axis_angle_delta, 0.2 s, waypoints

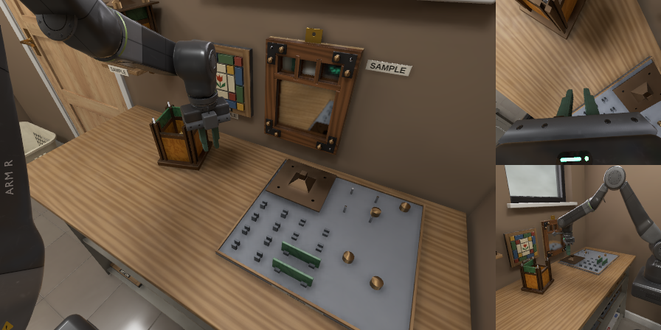R 610 126 186, 1 1 -100, 81 -59 1, 20. Base. Camera 187 -252 596, 64 40 -66, 51 -86 -3

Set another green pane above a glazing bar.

position: -1.9 -6.3 -1.6; rotation: -0.07 0.04 1.00 9.0
base: 0.0 0.0 0.0
